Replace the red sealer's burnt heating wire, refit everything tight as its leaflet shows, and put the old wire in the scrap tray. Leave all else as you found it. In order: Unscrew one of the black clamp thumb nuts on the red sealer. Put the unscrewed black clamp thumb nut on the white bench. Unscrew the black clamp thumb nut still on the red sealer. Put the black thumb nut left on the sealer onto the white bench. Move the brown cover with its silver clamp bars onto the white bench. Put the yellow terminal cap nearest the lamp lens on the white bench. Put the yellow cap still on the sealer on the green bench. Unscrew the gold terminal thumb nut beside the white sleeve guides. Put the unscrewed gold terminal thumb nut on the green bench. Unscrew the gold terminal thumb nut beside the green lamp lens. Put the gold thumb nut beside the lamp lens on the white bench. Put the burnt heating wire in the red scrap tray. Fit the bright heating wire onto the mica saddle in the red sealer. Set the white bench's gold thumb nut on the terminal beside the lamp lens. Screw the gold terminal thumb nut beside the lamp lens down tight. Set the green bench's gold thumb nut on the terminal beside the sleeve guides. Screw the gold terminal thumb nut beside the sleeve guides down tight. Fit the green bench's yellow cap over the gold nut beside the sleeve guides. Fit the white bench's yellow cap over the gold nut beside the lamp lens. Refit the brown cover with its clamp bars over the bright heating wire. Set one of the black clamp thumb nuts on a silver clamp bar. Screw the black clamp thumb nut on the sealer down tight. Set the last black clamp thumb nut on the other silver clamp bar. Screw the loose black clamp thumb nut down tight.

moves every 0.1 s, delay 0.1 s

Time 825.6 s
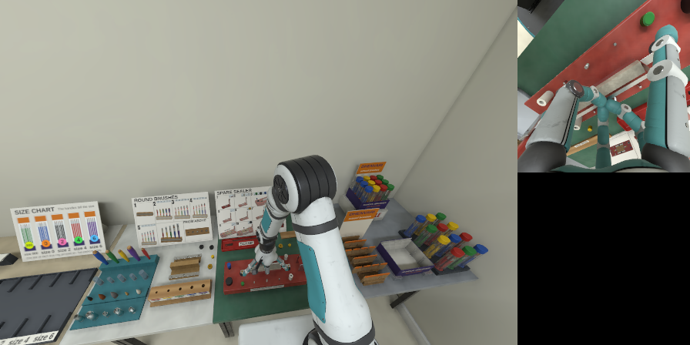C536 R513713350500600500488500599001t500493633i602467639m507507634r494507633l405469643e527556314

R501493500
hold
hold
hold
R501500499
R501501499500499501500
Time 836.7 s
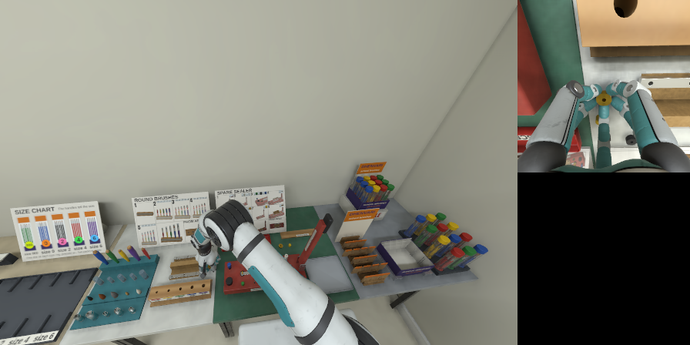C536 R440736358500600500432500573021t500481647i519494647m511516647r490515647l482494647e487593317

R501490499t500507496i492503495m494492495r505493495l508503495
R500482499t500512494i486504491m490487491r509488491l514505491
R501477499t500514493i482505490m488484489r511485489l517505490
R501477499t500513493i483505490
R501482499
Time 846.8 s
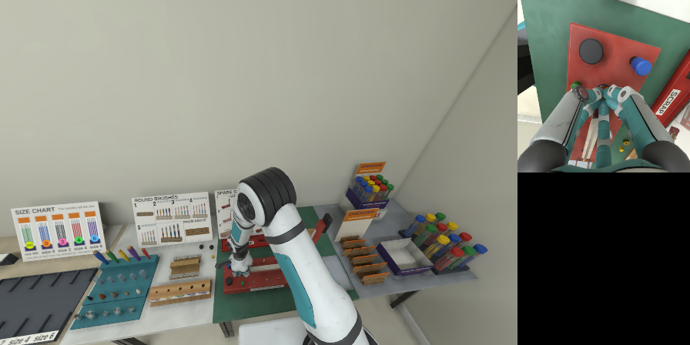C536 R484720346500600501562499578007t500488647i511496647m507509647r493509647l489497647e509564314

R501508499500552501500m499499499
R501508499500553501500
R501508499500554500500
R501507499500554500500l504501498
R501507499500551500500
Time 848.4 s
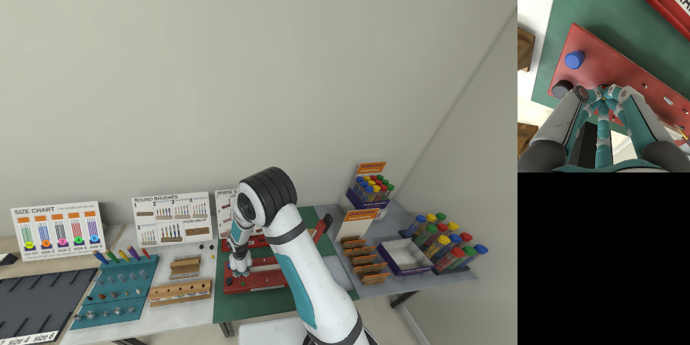C536 R485719345501600500598499483006t500488647i512496647m506509647r494508647l489497647e510563313

R501499499500447501500l501500500
R501499499500448500500
R501499499500449500500m500499500r500499500
R501500499500449500500
R501500500500449500500
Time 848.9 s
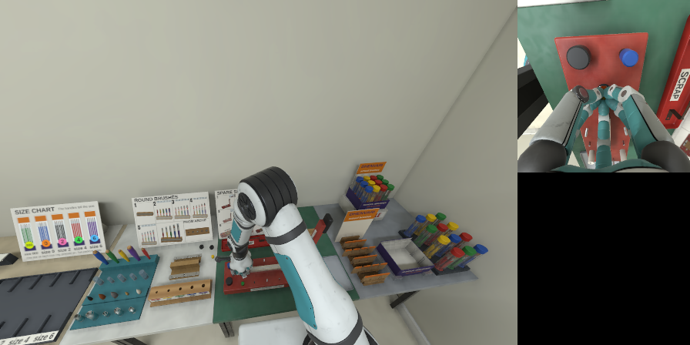C536 R485719345500600500570500572008t500488647i512496647m506509647r493510647l489496647e510563313

R501499499500449500500
R501499499500449500500
R501499499500449500500
R501499500500449500500
R501499500500449500500
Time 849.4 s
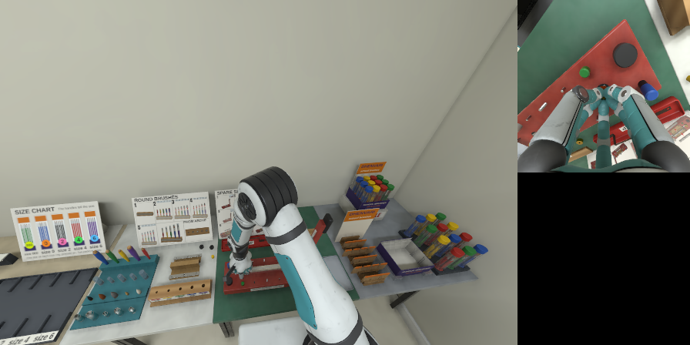C536 R485719345500600500482500598008t500488647i512496647m507510648r493510647l489496647e510563313

R501500499500449500500
R501500499500449500500
R501499499500448500500
R501499499500448500500
R501499499500447500500
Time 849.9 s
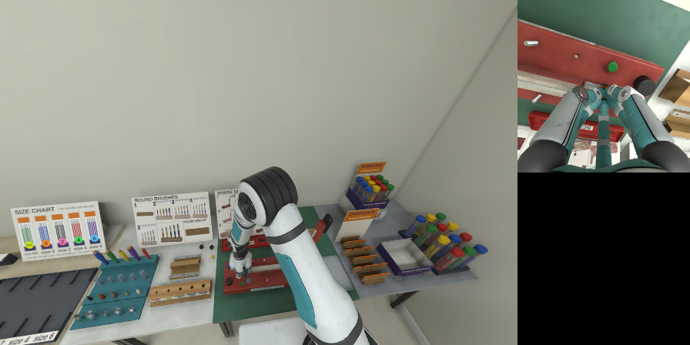C536 R485719345500600500409500542008t500488647i512496647m507510648r493510647l489496647e510563313

R501499499500447500500
R501499500500447500500
R501499500500446500500
R501499499500446500500
R501499499500447500500
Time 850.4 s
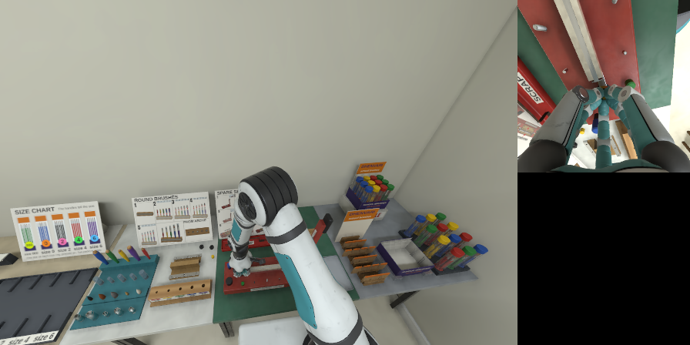C536 R485719346500600499415500447008t500488647i512496647m507510648r493510647l489496647e510563313

R501500499500447500500
R501500499500447500500
R501499499500447500500
R500499499500447500500
R501499499500448500500
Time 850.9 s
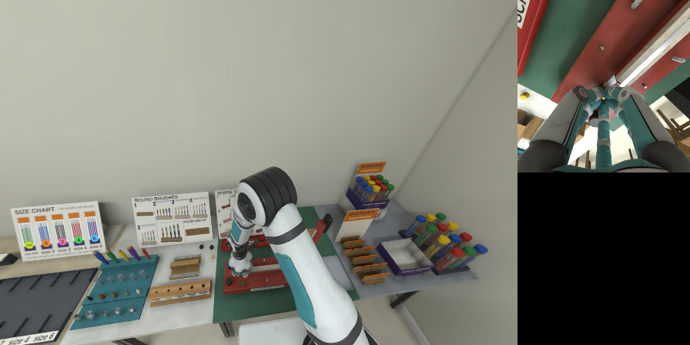C536 R485719345501600499497499400008t500488647i512496647m507510648r493510647l489496647e510563313

R501503500500464501500
R501508500500487501500
R501508499500515500500
R501508499500539500500i498500499
R501508499500551500500m499499499r501498499
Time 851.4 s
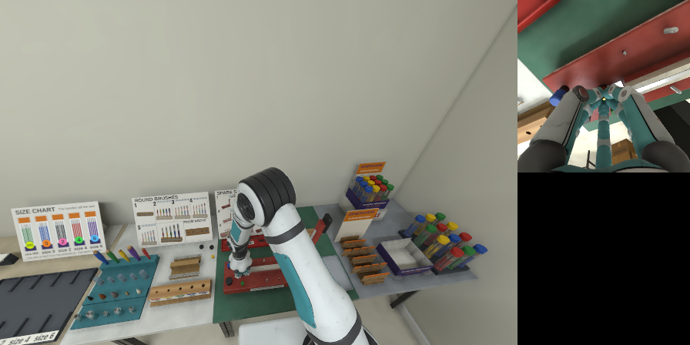C536 R484720346500600500522500402007t500488647i512496647m507509647r493510647l489496647e509564314

R501508499500554500500i497501499
R501508499500555500500r501498499
R502508499500555500500r501498499l502501499
R501508499500555500500i496501499m498498499
R501508499499555500500r501497499
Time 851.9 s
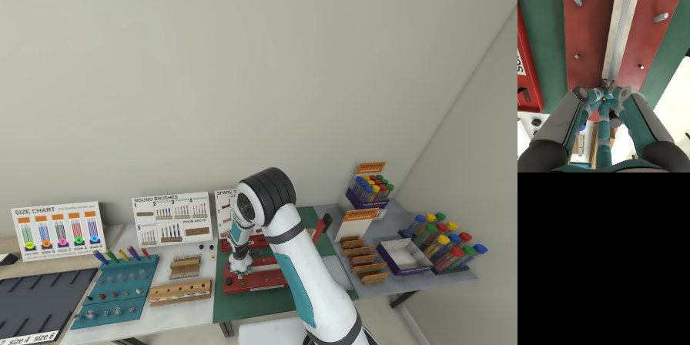C536 R484720346500600500431500428007t500488647i512496647m507509647r493510647l489497647e509564314

R501508499499555500500i496502499
R501508499500555500500i495502498m499499499r501498499l503501499
R501508499500555500500
R501508499500554500500i495503498m499500500
R501507499500554500500r501499500
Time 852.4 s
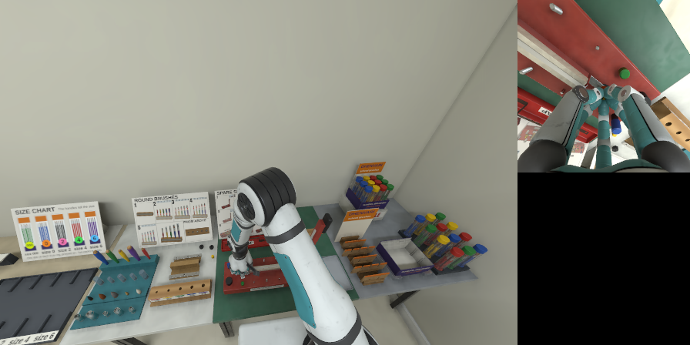C536 R484720346500600500402500518007t500488647i511495647m507509647r494509647l489496647e509564314

R501507498500554501500l504501499
R501508499500554501500i495504498
R501508499500553500500
R501508499500552500500
R500508499500552500500i495504498
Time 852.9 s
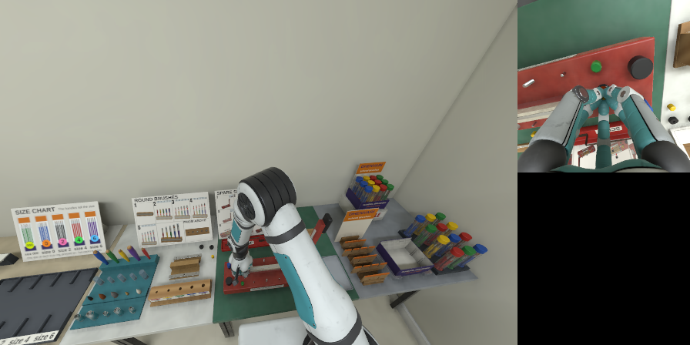C536 R484720346500600501459499591007t500488647i510496647m507509647r493509647l489497647e509564314

R500508499500552501500r501499499l505501498
R501508499500553501500
R501508499500553501500
R501508499500552500500i496504497
R501508500500552500500r502498498
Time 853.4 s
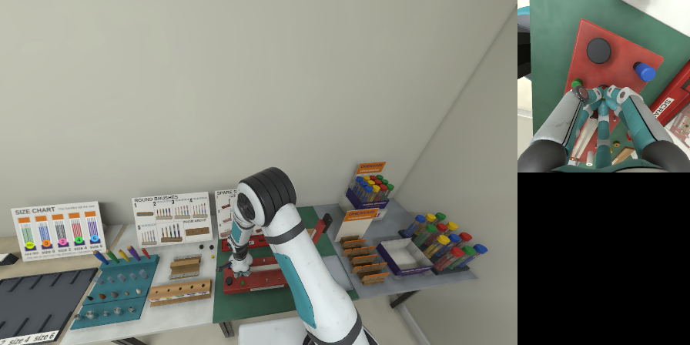C536 R484720346500600501551499586008t500488647i510497647m506510647r493510647l489497647e509564314

R501508500500552500500m500498499
R501508500500553501500i498501499r502498499l506501498
R501508500500554501500i500500499r501498499
R501507500500554500500r501498500l506500498
R501507500500554500500i499500500m499497499
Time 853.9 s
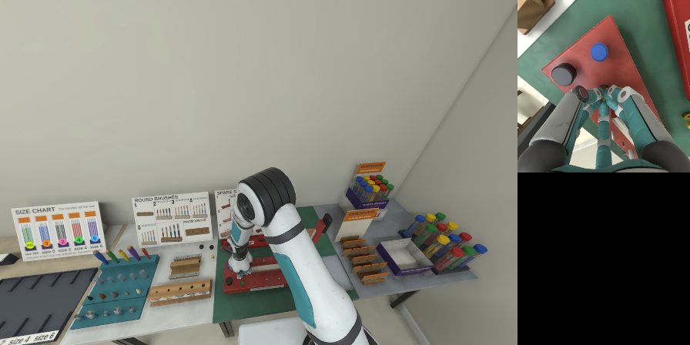C536 R484720346500600500600500508008t500488647i511497647m507510647r494510647l490497647e509564314

R501507500500554500500i499500500m498497499
R501507500500539500500
R501508500500518500500
Rr500498499l505500497
Ri498501499
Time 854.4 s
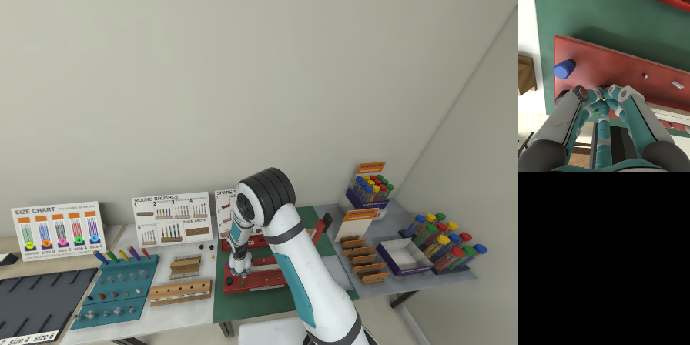C536 R484720346501600500585499447007t500488647i511496647m507509647r494510647l490497647e509564314

Rm497496498
R501503499l501500499
R501498499r500497500l501500500
R501497499500485500500i499501500r500498500l501500500
R501497499500463500500m499499499r501499499l501500499
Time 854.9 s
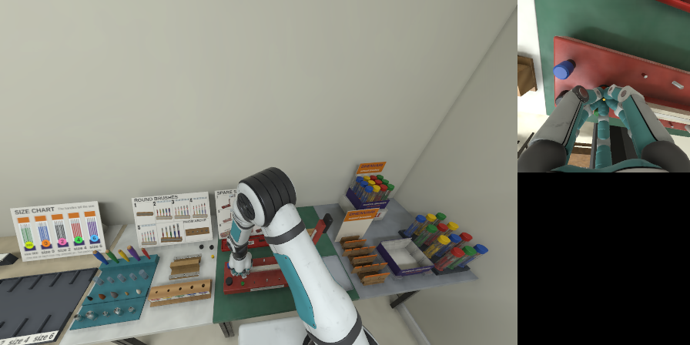C536 R485720345501600500586499449007t500488647i511496647m507509647r493509647l489496647e509564313

R501498499500451501500r501499499l501501499
R501499499500448501500
R501499500500447500500
R501499500500447500500
R501499499500449501500
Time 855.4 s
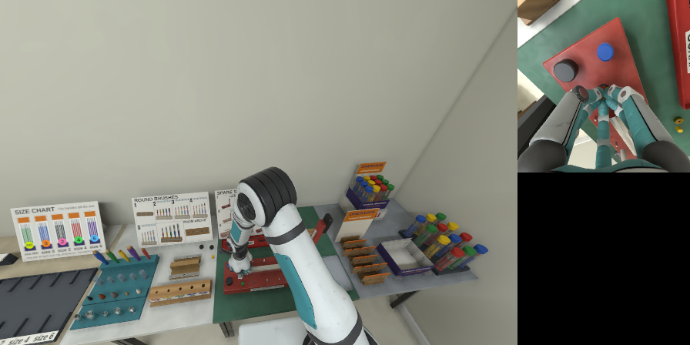C536 R485719346501600500593499537008t500488647i511496647m507509647r493510647l489497647e509563313

R501499499500449501500
R501499499500449500500
R501500499500449500500
R501500499500449500500
R501499500500449500500
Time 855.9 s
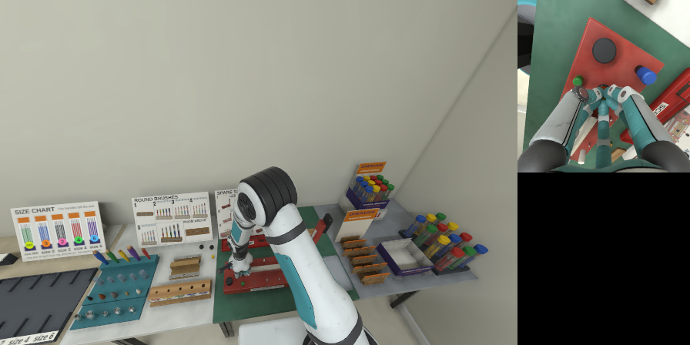C536 R485720345500600500524500597008t500488647i511496647m507509647r493510647l489497647e510563313

R501499500500449500500
R501499499500449500500
R501500499500449500500
R501499499500449500500
R501499499500449500500
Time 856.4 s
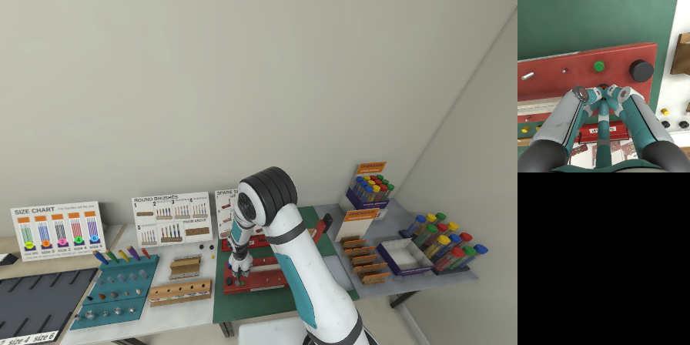C536 R485720346500600500435500576008t500488647i511496647m507509647r493510647l489497647e510563313

R501499499500448500500
R501500499500447500500
R501500500500446500500
R501499500500446500500
R501499499500447500500
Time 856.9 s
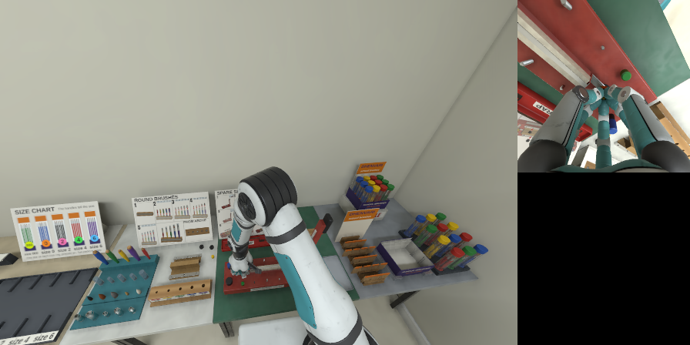C536 R485720346500600500401500488008t500488647i511496647m507509647r493510647l489497647e510564313

R501499499500447500500
R501499499500447500500
R501499499500447500500
R501499499500447500500
R501499499500447501500
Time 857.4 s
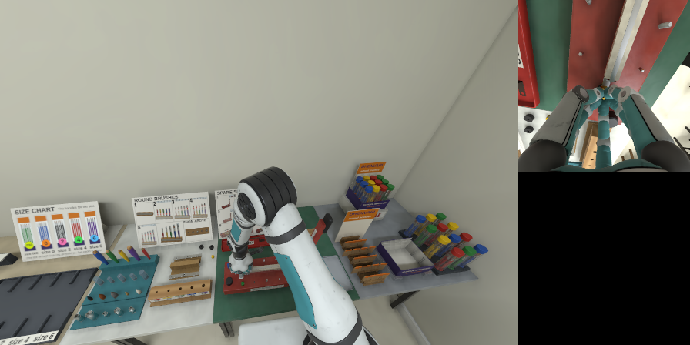C536 R485720345501600499455500411008t500488647i511496647m507509647r493510647l489497647e510564313

R501499500500446501500
R501499500500447500500
R501503499500461500500
R501508499500482500500
R501508499500509500500
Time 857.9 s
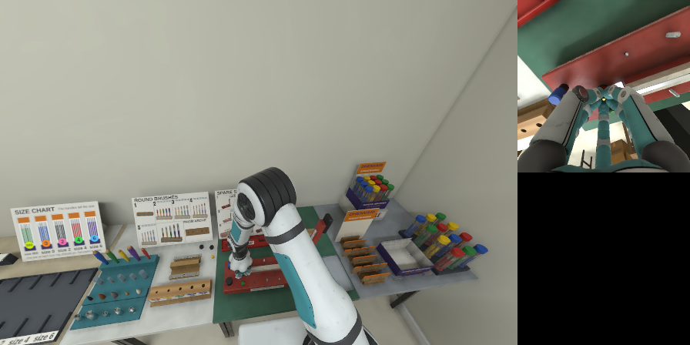C536 R485720346501600500537499407008t500488647i511497647m507509647r493510647l489497647e509564313

R501508499500535500500m500499500l501500500
R501508499500550500500
R501508499500554500500r501498500l502500500
R501508499500554500500r501498499
R501508499500555500500i498500499r501498499
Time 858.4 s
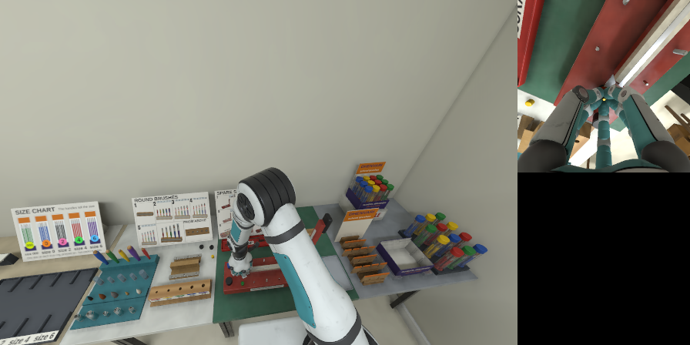C536 R484720346500600500468500405007t500488647i511496647m507509647r493509647l489497647e509564314

R501508499500555500500m499499499
R501508499500555500500i497501499m498499499
R502508499500555500500r500499500
R502507499500555501500i496501499
R501507499499555501500l502500499
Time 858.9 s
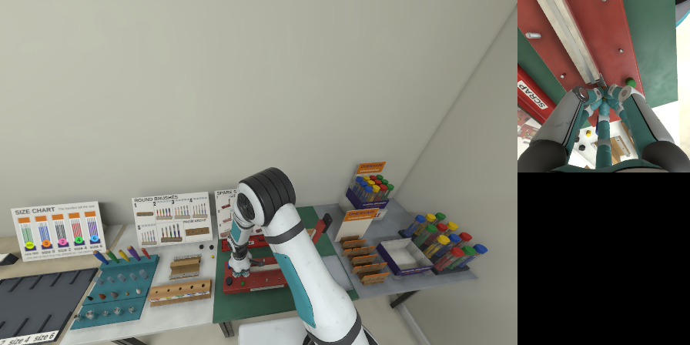C536 R484720346500600500403500475007t500488647i511496647m507509647r494509647l490497647e509564314

R501508499499555500500i496502499
R501508499500554500500m499499500
R501507499500554500500i496503499l502501499
R501508499500553500500l503501499
R501508499500553500500
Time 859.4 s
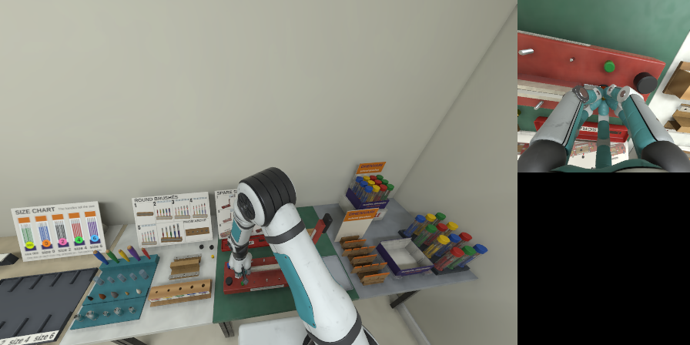C536 R484720346500600500426500567007t500488648i510495647m506509647r493509647l489496647e509564314

R501508499500553500500
R501508499500552501500i497504498r502499499
R501508499500552501500
R501508499500553500500r502498499l504501499
R501508499499553500500i499502499r502498499
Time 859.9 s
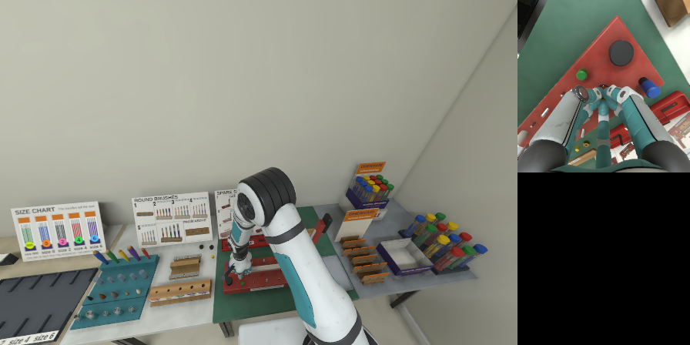C536 R484720346500600501511499599007t500488647i510496647m506509647r493509647l489497647e509564314

R501508499500552500500i500501500
R501508499500552500500r503498499
R500508499500552501500r501499499
R500508499500553501500m499499499r501498499l504501498
R500508500500553500500m499498499
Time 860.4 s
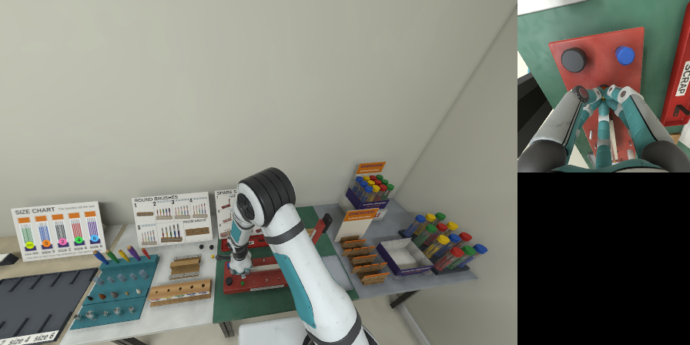C536 R484720346500600501587499549008t500488647i510496647m507509647r493510647l490497647e509564314

R501508500500554500500
R501507500500555500500
R501507499500555500500r502497499l504500498
R501507499500543500500
R501507499500522501500m498497499l504500499
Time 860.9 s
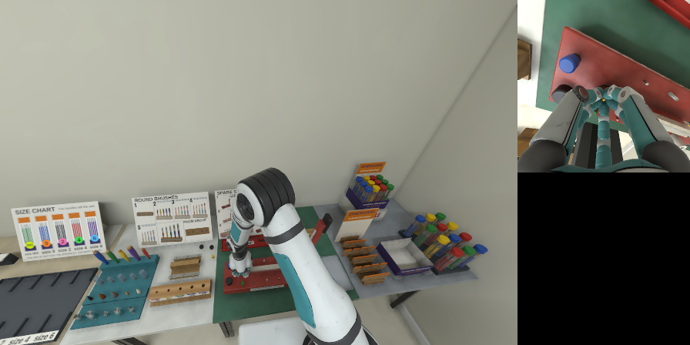C536 R484721346501600500590499456008t500488647i510496647m507509647r493510647l490497647e509564314

Rr502496499l501500500
hold
Rl500500499
R500505500i499501499l500500499
R500500500l500501500
R501497500501489500500m498499499l501501500
R501497499501468500500m499499499r501497498
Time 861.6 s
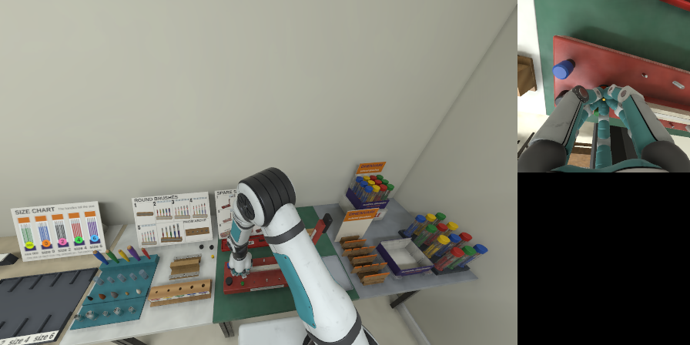C536 R484720346501600500585499447007t500488647i511496647m507509647r494509647l489496647e509564314

R501498499500453500500i499501500r500499499
R501499499500447500500
R501499500500447501500
R501499499500448501500r500499499
R501499499500449500500
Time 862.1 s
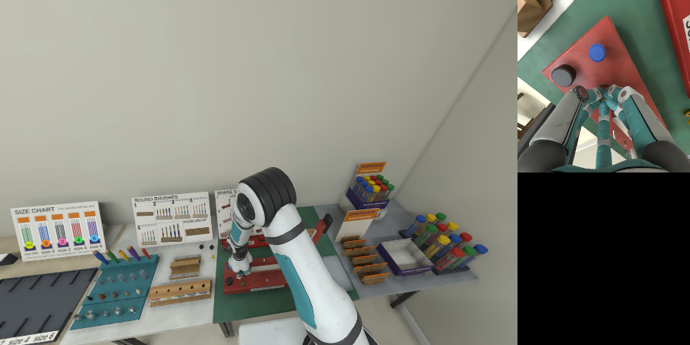C536 R485720346500600501597500524007t500488647i511496647m506509647r494509647l489497647e509564313

R501499499500449500500
R501499500500449500500m500499500r500499500
R502499500500449500500
R501500499500449500500
R501500499500449500500
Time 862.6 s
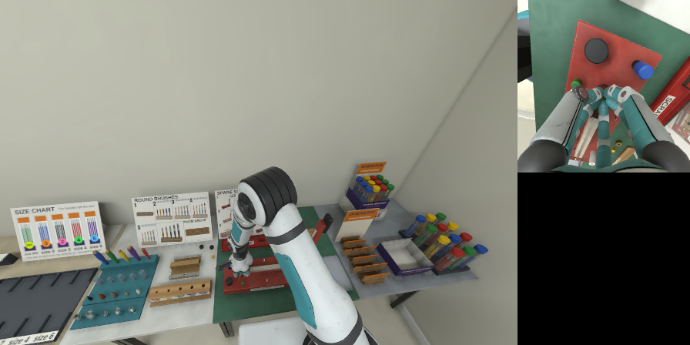C536 R485720346500600501537499593008t500488647i511497648m507510647r493510648l489497647e510563313

R501499499500449500500
R501499499500449500500
R501499499500449500500
R501500499500449500500
R501499500500448500500
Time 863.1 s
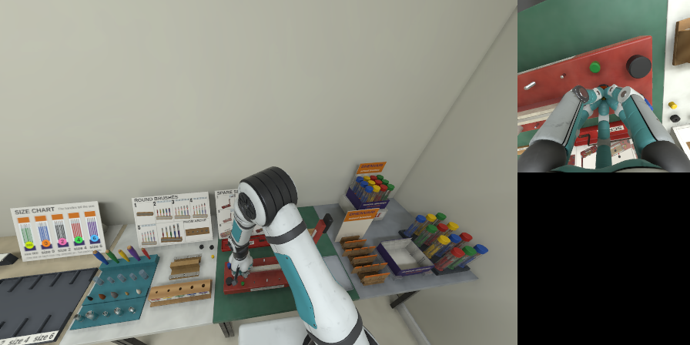C536 R485720345499600500446500584008t500488647i512497648m507510648r493510648l489497647e510563313

R501499500500447500500
R501499499500447500500
R501500499500447500500
R501499499500447500500
R501499499500447500500
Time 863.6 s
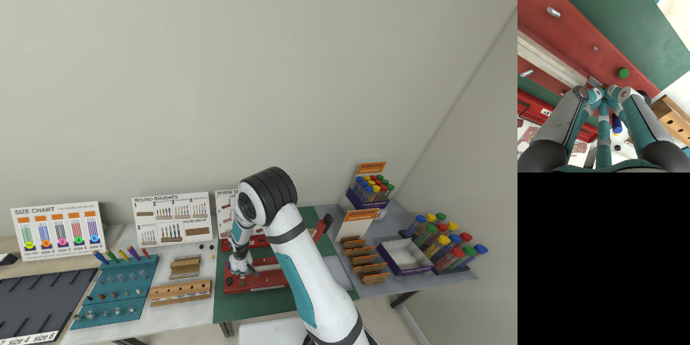C536 R485720345500600499400500502008t500488647i512497648m507510648r493510648l489497647e510564313

R501499499500447500500
R501500499500447500500
R501499500500446500500
R501499500500446500500
R500499499500447501500
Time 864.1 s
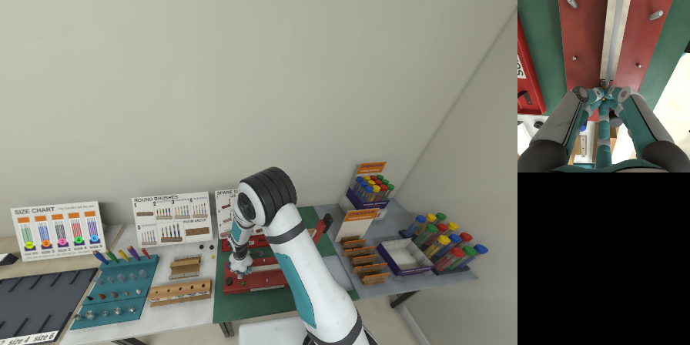C536 R485720345501600499444500417008t500488647i512497648m507510648r493510648l489497647e510564313

R501499499500447501500
R501499499500447500500
R501502499500457500500
R501508499500477500500
R501510499500503500500
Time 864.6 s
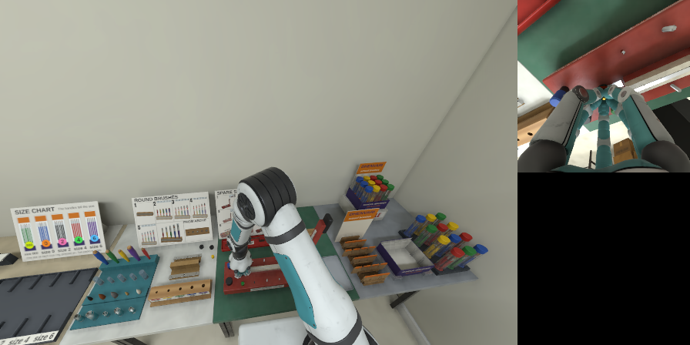C536 R485720345501600499533499406008t500488647i512497648m507510648r493510648l489497647e509564313

R501509499500531500500r501498499
R501509500500548500500i498500499m499498499r501498499
R501509499500554500500l502500499
R501509499500555500500r501497499
R502509499500555500500i497501499m498498499
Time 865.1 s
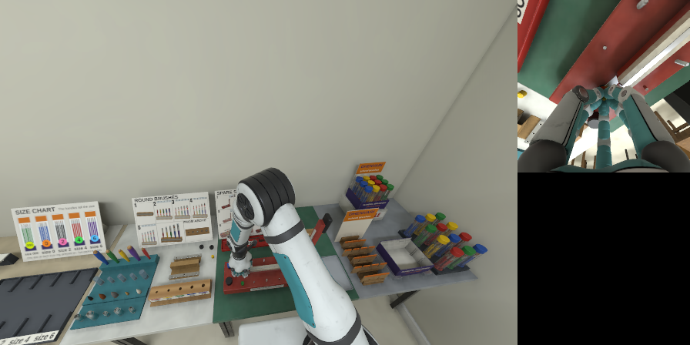C536 R484721346501600499481499402008t500488647i512496647m507509647r493510647l489497647e509565314

R502509499500555500500r501497499
R502509499500554500500i496502499
R502509499500554500500l503501499
R502509499500555500500m497498499
R502509499500555500500m498499499
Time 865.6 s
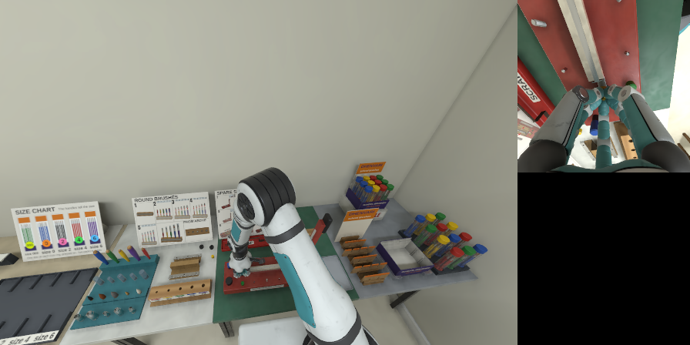C536 R484721346500600500408500461007t500488647i511496647m507509647r493509647l489496647e509565314

R502509499500555500500i496503498m499500499r502497498
R502509499499555500500
R501509499499554500500i495503498r502496498l504501499
R501509499500553500500m499499500l504501499
R501509498500553500500i496504498
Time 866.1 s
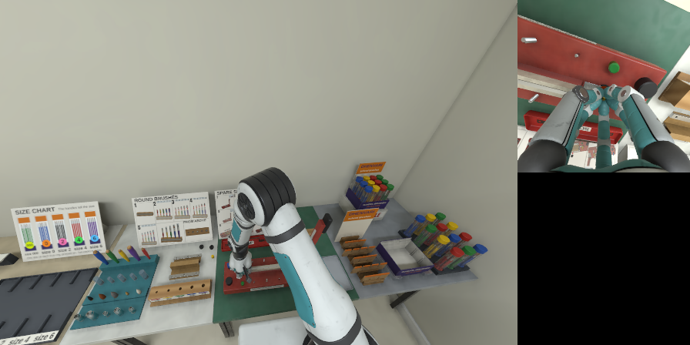C536 R484721346500600500417500556007t500488647i511496647m507509647r494509647l489497647e509565314

R501509498500553500500r501498500
R501509498500553500500r500499500
R501509498500552501500i499502500l504500499
R501509498499552501500i500502500
R501509498499553501500l504498499
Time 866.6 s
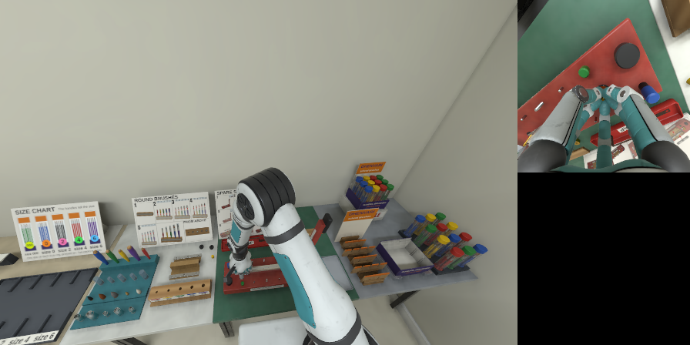C536 R484721346500600501497499600007t500487648i510495647m508508647r496510647l490499647e509564314

R501509498499553500500r497496500
R501508498500553500500r496496500l504496499
R501508498500553500500i501503500l504495499
R501508498500553500500r495496500l504494499
R501508498499553500500
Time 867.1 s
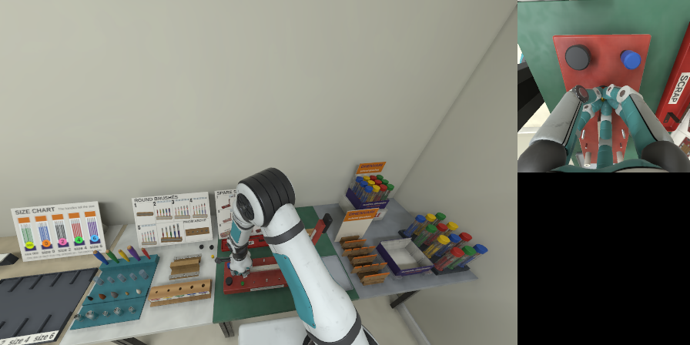C536 R484721346500600501580499560009t500487648i509495646m510509648r498511646l490502646e508565314

R501508498500554501500r494496501l504493500
R502508499500555500500i501503501r493495501l502493501
R501508499500555500500l502492501
R501508499499547500500m494500498r492496501
R501508499499527500500i501502501m494500498r491496501l502491501
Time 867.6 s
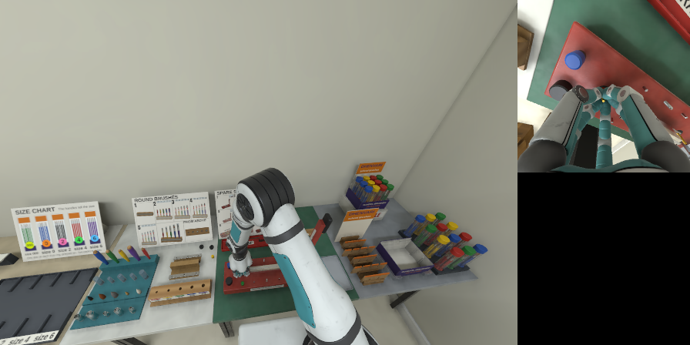C536 R484721346501600501595500468008t500488648i509495646m510508648r497509646l491502646e508565314

R501508499500510500500i502503501r491495501l501490501
R501508498i501502501m492500498r490495501l501489501
Rl501488501
Rm491500497r489495501l501488501
R501503498t500499499i504501501m492503497r487497502l498488501
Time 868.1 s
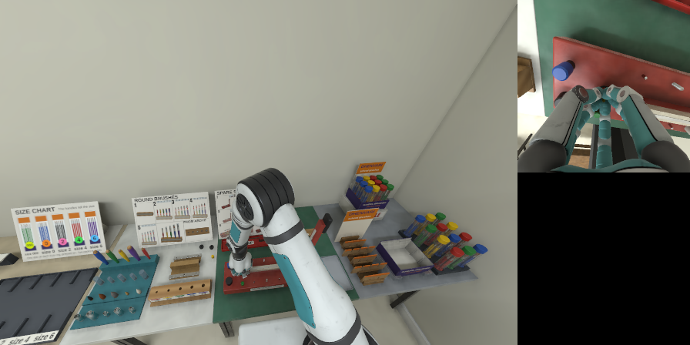C536 R484721346501600501585499447008t500487648i509495646m511507648r496509646l491499646e508565314

R501492498t500496499i507500501m494507497r485501502l494488501
R505479501499497500500t500494499i510498500m496510496r485507501l490495501
R513466508499485500500t500494499i509498500m502509499r496511500l490499501
R523466517499475500500m507505501r504509499l493504500
R533480525498470499500m506502502
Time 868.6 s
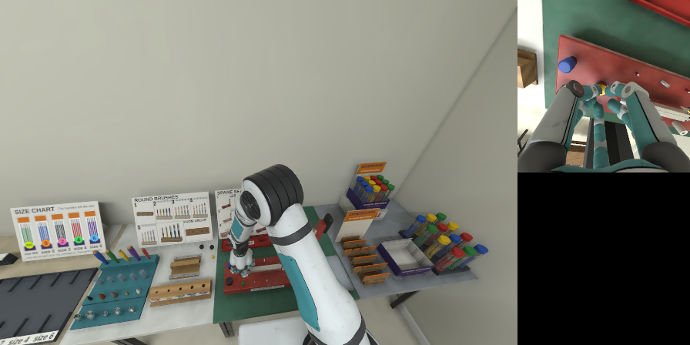C536 R487713347501600500590499456024t500480647i517494646m506516644r480513647l483490647e514559310

R539493530497468499500r504502500
R541499533498467499500m502500501
R541499533498467499500r501500500
R541499532498467499500
R541499532498468500500
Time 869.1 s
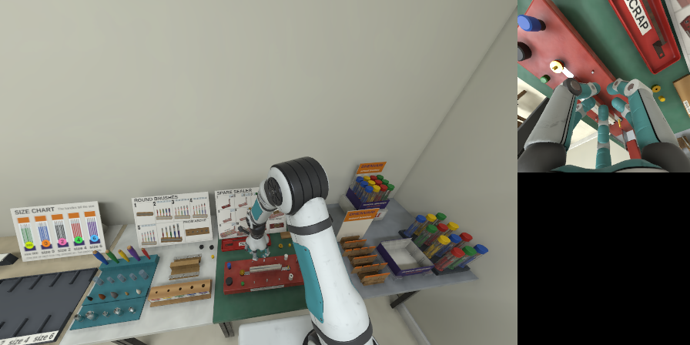C536 R506708363503600497599497513029t500478647i521493647m513518646r486518647l479493647e525558316

R541499532498468500500
R541500532497467500500
R541500532497467500500
R538505529498468500500
R529517522498471500500
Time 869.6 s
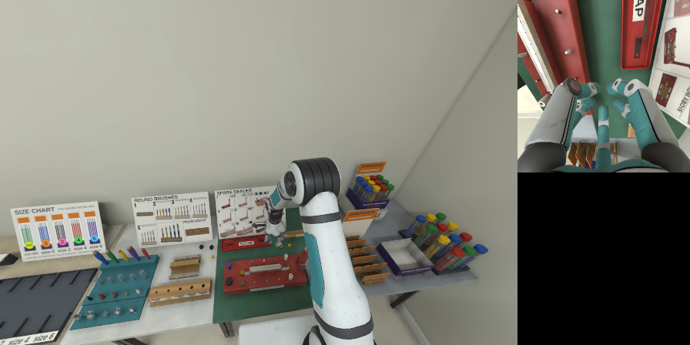C536 R528708381505600494574500567029t500478647i521493647m513518646r487518647l479493647e536563325

R518526514498477500500
R508525506499488500500
R502518501
R500508499
R500502499
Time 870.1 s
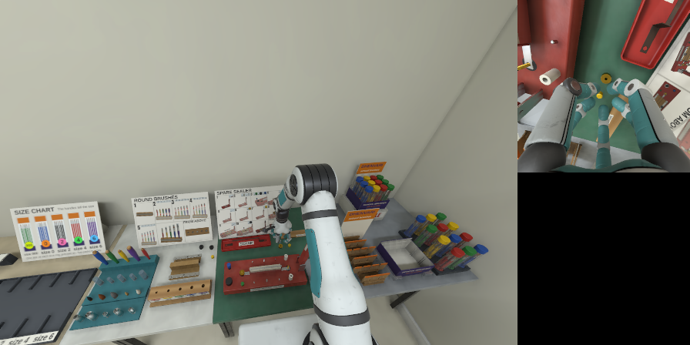C537 R536719388507600493548503588029t500478647i521493647m513518646r487518647l479493647e539573333

hold
hold
R501511499
R502523498
R502532498
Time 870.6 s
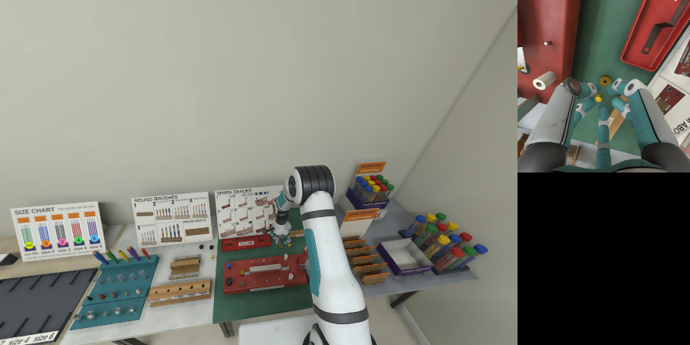C536 R536723388507600493549503587029t500478647i521493647m513518646r487518647l479493647e539575335

R501532499
R501526499
R501517499
R501508499
hold
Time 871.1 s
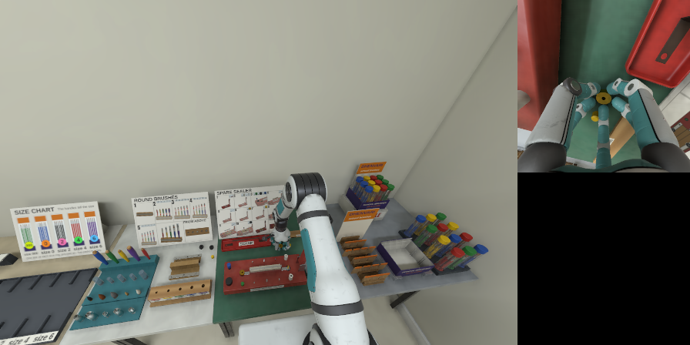C537 R536736388507600493549503587029t500478647i521493647m513518646r487518647l479493647e539585340

hold
Rt500502500i498501500m499499500r501499500l502501500
Rt500506500i495502500m497496500r503496500l505502500
hold
Rt500506500i495502500m497496500r503496500l505502500
Rt500503499i498501499m499498499r502498499l502501499
